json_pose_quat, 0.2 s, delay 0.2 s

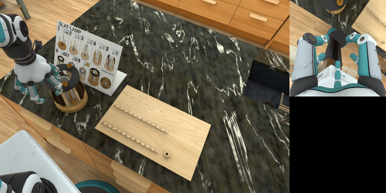R 297 294 370, 0 -1 -100, -17 -99 0, 80, tips 0 -48 147, 45 -15 147, 28 39 147, -28 38 147, -45 -15 147. Base. Camera 205 -214 954, 45 32 -83, 66 -75 7
{"arm": {"position": [0.297, 0.294, 0.370], "rotation": [0.003, 0.997, -0.083, 0.001], "gripper": 0.080, "thumb": [0.000, -0.048, 0.147], "index": [0.045, -0.015, 0.147], "middle": [0.028, 0.039, 0.147], "ring": [-0.028, 0.038, 0.147], "little": [-0.045, -0.015, 0.147]}, "base": [0.000, 0.000, 0.000]}

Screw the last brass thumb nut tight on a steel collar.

{"done": true}
